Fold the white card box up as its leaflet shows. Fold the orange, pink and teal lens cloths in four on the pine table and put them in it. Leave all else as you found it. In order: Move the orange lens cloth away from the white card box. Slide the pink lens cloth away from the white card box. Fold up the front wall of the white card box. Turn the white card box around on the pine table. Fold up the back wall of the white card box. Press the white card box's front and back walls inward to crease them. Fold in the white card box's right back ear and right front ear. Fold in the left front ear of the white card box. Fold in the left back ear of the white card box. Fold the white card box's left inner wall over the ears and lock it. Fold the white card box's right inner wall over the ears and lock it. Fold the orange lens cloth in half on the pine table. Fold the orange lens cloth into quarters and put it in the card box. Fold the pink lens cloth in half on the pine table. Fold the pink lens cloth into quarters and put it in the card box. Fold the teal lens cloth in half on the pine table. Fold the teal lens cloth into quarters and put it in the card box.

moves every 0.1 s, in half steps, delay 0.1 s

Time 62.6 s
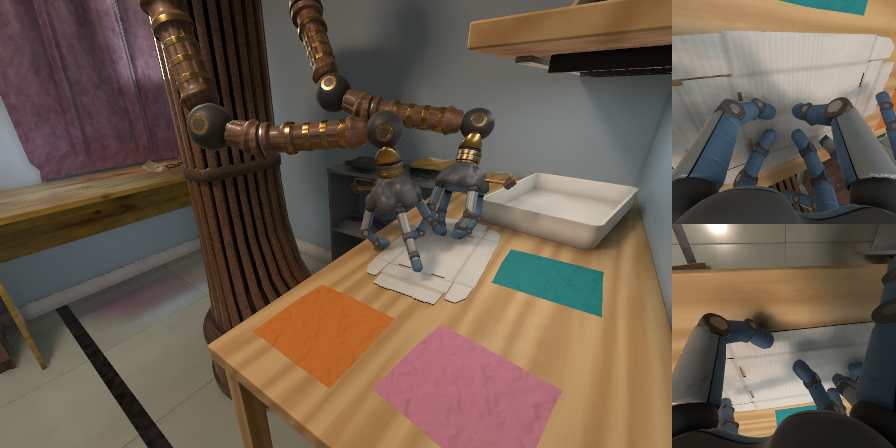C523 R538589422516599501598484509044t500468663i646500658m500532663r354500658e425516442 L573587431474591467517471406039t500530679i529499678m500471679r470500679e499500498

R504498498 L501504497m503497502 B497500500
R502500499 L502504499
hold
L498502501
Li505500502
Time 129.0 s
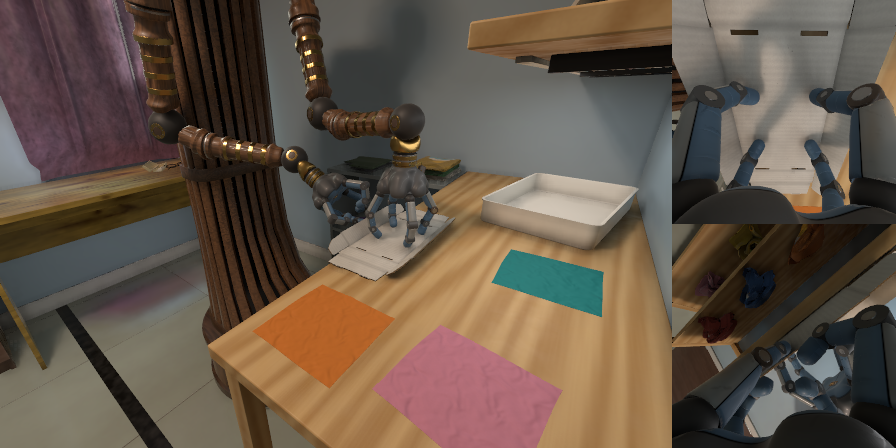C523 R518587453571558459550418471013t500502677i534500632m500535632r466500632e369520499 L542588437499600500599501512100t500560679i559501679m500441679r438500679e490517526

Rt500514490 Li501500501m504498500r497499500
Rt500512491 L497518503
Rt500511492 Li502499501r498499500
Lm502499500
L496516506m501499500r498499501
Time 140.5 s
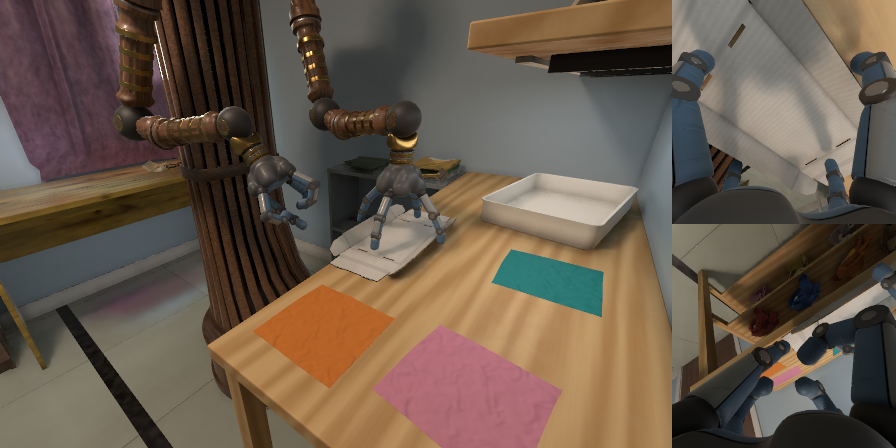C523 R478574422552582477575443467015t500500679i534500632m500535632r466500632e350516490 L541586437500600500578500438196t500614677i616500675m500384675r386500676e492518529

Lt500507496i486500502m500512502r511500501
Li489500501m500499500r511500501
Li488500500r511500500
Lt500489504i491500502m500513503r509500502
Lt500474509i473500504m500539506r527500504
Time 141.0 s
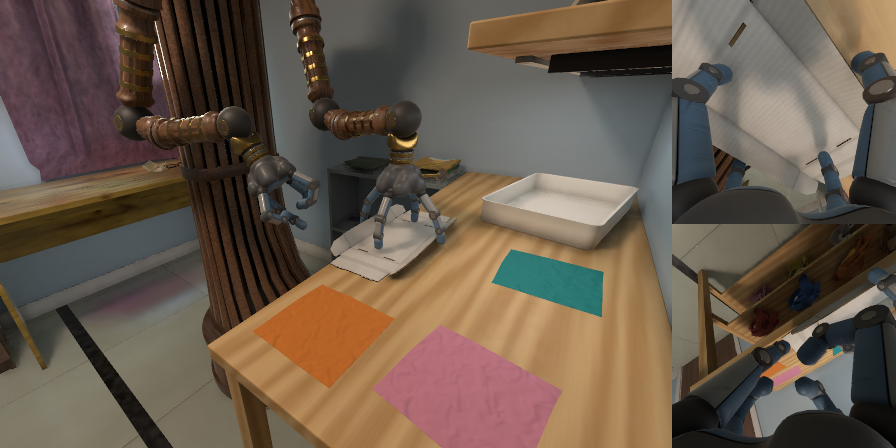C523 R478574422552582477575443467015t500500679i534500632m500535632r466500632e350516490 L541586437500600500578500438196t500619674i597500679m500388677r404500679e492518529

Lt500491504i499500499m500499500r501500499
Lt500485505i493500500m500508503r507500500
Lt500475505i480500499m500521503r520500499
L499502503t500464505i457500496m500552502r543500496
Lt500465504i461500495m500550501r539500495
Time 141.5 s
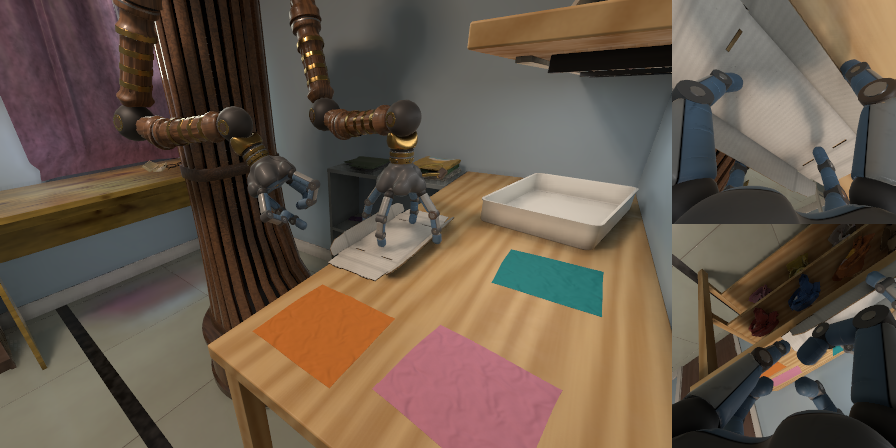C523 R478574422552582477575443467015t500500679i534500632m500535632r466500632e350516490 L541586436500600499578499438174t500600681i574500681m500406682r426500681e492518529

Lt500471500i470500491m500547493r530500491
Lt500477495i491500496m500532493r509500496
L501502502t500485496i508500501m500517495r492500501
L499498503t500490497i519500504m500504497r481500504
L499492503t500496499i520500504m500502499r480500504
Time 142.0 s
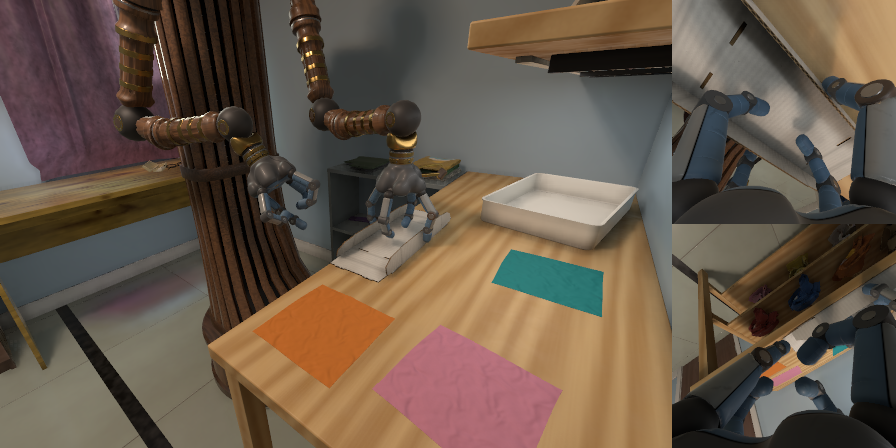C523 R478574422552582477575443467015t500500679i534500632m500535632r466500632e351516490 L541586436500600500578500438133t500579679i546500675m500426680r455500675e492518529

L499490503t500499500i516500502m500502499r484500502
L499490503t500500501i511500501m500503500r489500501
L499490503t500499500i508500500m500503500r492500500
Lt500499500i506500500m500503500r494500500
L499496503i505500500m500503500
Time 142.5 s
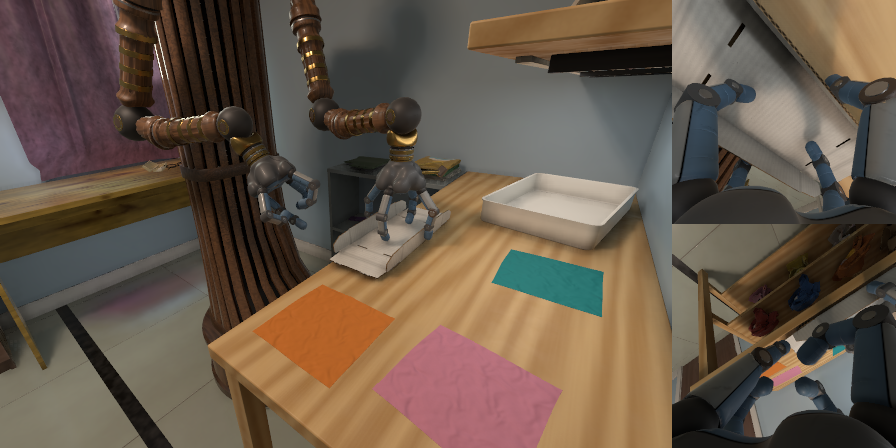C523 R478573422552582477575443467015t500500679i534500632m500535632r466500632e350516490 L541584437500600500578500438148t500584679i567500678m500417679r434500678e492518529

L499494503m500503500r497500500
Lt500498500r497500500
L499496503i502500500
L499496503m500504500
hold
